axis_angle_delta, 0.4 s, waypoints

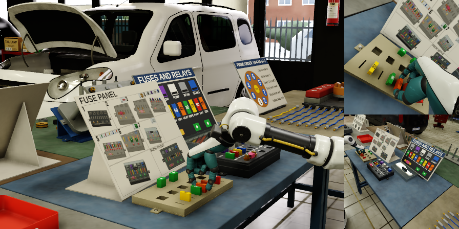R 609 -270 41, 0 0 -100, 88 -48 0, 15, tips 15 25 124, 15 67 126, 7 44 74, -10 40 66, -22 39 60. Base. Camera 590 918 457, 8 -98 -19, -100 -8 1

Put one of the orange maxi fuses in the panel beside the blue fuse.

position: -0.1 0.0 2.2; gripper: 0.0; thumb: 0.2 1.7 -0.5; index: 0.3 -1.8 -0.6; middle: 0.0 0.0 -0.3; ring: 0.0 0.0 -0.3; little: 0.1 0.1 -0.3
base: 0.0 0.0 0.0
